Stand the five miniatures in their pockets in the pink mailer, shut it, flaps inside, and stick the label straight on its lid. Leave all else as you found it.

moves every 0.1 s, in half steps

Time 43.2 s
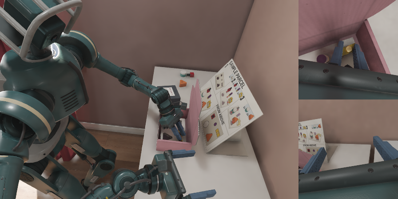C541 R541627317596517523523500403110e427628263 L545682391550577460437500422023e479659475

L499470498
L495448504
L488436511
L486440535498498497500e498486527
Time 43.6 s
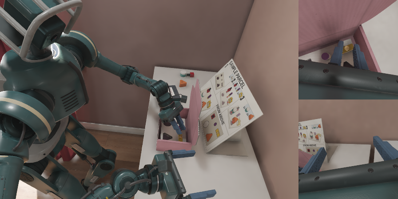C541 R542627317596517523523500403110e427628263 L543671393550577460437500422024e482655476

L492452569495492494500e478492554
L496470595495488494500e462492573
L503480605496486491500
L506486605496484491500
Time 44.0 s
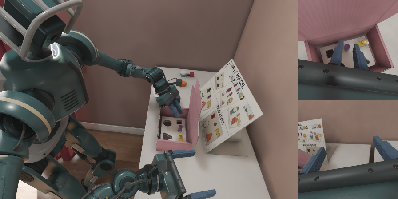C541 R542626317596517523523500403110e427627263 L543665410557573462443501418024e475653490

L505488606494484489500
L506486608494484489500
L507486610494484489500e436470571
L507488607496484491500e434466565
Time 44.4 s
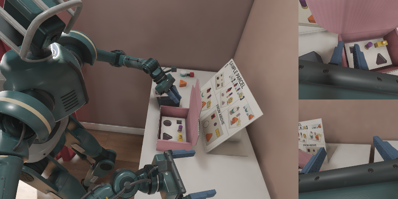C541 R541627317596517523523500403110e427627263 L544662436568566466455501411024e462648507

L505488606496484491500e434456562
L506486605494484489500
L506488601494486492500
L505490586495488494500
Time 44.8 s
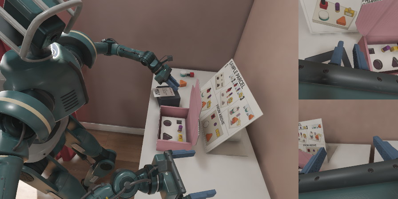C541 R541627317596517523523500403110e427627263 L546660457575560472464500407024e448636519

L504492565498490494500
L503496538499494496500
L502498516
hold
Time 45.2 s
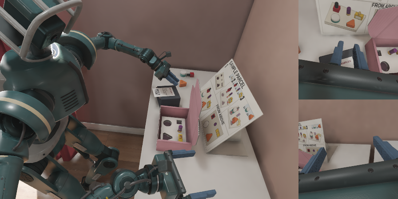C541 R542627317596517523523500403110e427627263 L546659464577558474468500405024e443629523

hold
hold
B503503502
B510509509
B520517518
